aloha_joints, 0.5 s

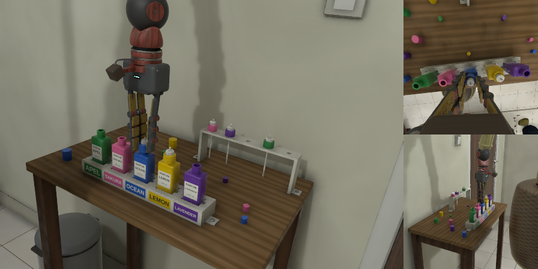R joints 13 21 40 100 -1 18 -24, 493 -105 131, 0 -1 -100, 20 -98 1, 25. Torso joints 400. Base. Camera 110 -671 433, 65 66 -38, 73 -68 9
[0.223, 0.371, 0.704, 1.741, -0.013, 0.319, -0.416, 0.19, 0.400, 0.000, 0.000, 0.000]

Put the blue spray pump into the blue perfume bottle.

[0.229, 0.368, 0.707, 1.746, 0.016, 0.314, 0.633, 0.11, 0.400, 0.000, 0.000, 0.000]
